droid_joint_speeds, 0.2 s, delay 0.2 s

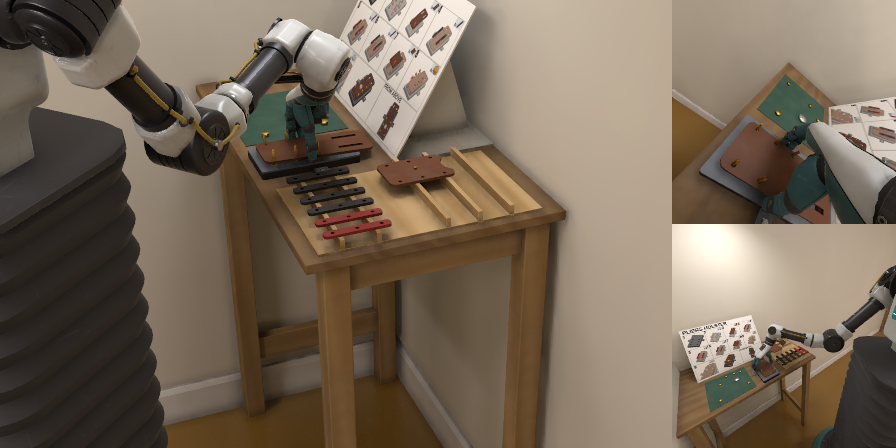R joints 33 -2 71 24 -77 -47, 589 -135 25, 1 -1 -100, 68 74 0, 79, tips 15 0 124, 24 94 126, 6 94 125, -10 42 56, -22 41 51. Torso joints 438. Base. Camera -885 -1052 851, 75 44 -50, 48 -87 -4

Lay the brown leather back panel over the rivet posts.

[0.00, -0.01, 0.11, -0.02, -0.10, 0.05, 0.02, 0.000, 0.000, 0.000, 0.000, 0.000, 0.000, 0.000, 0.007, 0.000, 0.000, 0.000, 0.019, 0.002, -0.003, 0.011, 0.000, 0.000, 0.000, 0.00]
